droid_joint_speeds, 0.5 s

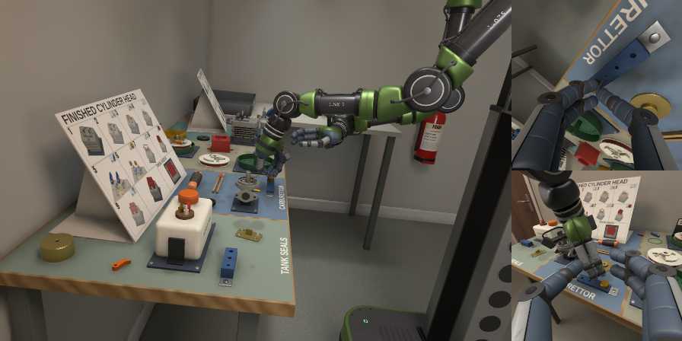R joints 2 -11 86 87 -70 -10, 522 -61 145, 86 48 -15, 49 -87 4, 33, tips 0 -26 145, 12 25 147, -12 24 147. L joints -20 24 58 -10 -59 -113, 603 -13 48, -10 -44 -89, 76 54 -35, 0, tips 0 8 146, 12 -7 147, -12 -4 146. Torso joints 796. Base. Camera 607 1033 426, 4 -94 -34, -99 -7 9

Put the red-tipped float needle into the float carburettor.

[0.00, 0.00, 0.00, 0.00, 0.00, 0.00, 0.74, 0.000, 0.000, 0.000, 0.000, 0.000, 0.000, 0.000, 0.000, 0.000, 0.00, 0.01, -0.04, 0.00, 0.03, 0.00, 1.00, 0.000, 0.000, 0.000, 0.000, 0.000, 0.000, 0.000, 0.000, 0.000, 0.000, 0.000, 0.000, 0.000]
